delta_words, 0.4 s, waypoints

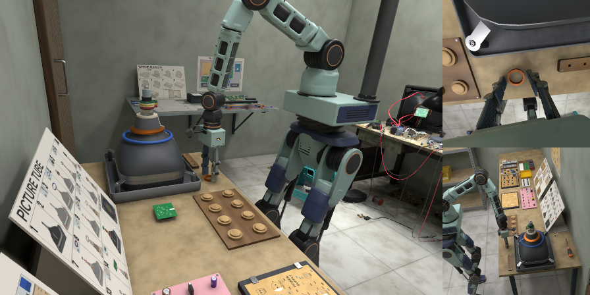R -15 462 980, 1 100 0, -54 0 84, 55. Base. Camera 480, 2 34 94, 100 -6 0

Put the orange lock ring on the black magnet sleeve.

R down 1 tipaway 0 close 24 B500500500
